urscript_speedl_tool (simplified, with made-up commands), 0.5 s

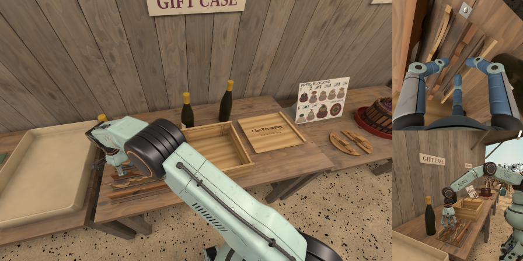R -345 677 355, 0 100 0, -22 0 98, 37, tips 0 -27 147, 23 13 146, -23 13 146. Base. Camera 1563, 0 75 66, 100 0 0

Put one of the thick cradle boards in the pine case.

speedl(in_tool([-0.002, -0.002, 0.066, -0.01, 0.00, 0.00]), a=5)
rq_move(210)
set_thumb([0.000, 0.015, 0.000])
set_index([-0.012, -0.007, 0.000])
set_middle([0.012, -0.007, 0.000])
set_base([0.000, 0.000, 0.000])
